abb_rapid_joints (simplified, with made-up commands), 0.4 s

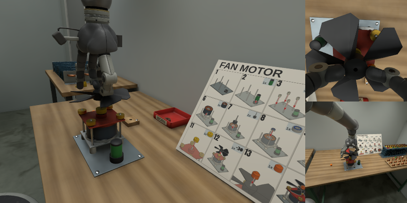R joints 43 25 -6 91 -18 77 -154, 447 -409 968, 1 3 -100, 13 99 3, 31, tips 0 -29 158, 30 94 176, 0 25 161, -30 95 177. Torso joints 658. Camera 223 -852 1111, 66 67 -33, 73 -69 5
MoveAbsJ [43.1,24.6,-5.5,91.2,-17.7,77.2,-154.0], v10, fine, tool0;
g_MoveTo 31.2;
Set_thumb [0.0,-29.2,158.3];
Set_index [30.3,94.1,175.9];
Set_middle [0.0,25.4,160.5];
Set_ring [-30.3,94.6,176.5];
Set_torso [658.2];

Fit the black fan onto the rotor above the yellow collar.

MoveAbsJ [43.1,24.9,-5.5,91.6,-17.3,76.4,-153.7], v20, fine, tool0;
g_MoveTo 16.2;
Set_thumb [0.0,-18.2,153.2];
Set_index [30.3,94.2,175.8];
Set_middle [0.0,8.4,152.5];
Set_ring [-30.3,94.5,176.6];
